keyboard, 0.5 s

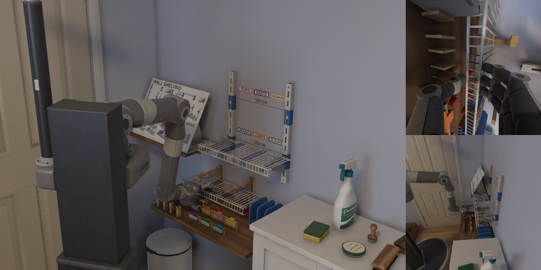R 16 1069 2131, 66 39 64, 28 -92 28, 30, tips 0 -28 175, 30 26 178, 0 26 178, -30 26 178. Base. Camera 1131, 0 34 94, 100 0 0

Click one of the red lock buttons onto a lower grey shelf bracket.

> a1 r12 s1 k2 j2 x30 thumb 0 20 -13 index 0 -14 -6 middle 0 -13 -6 ring 0 -13 -6
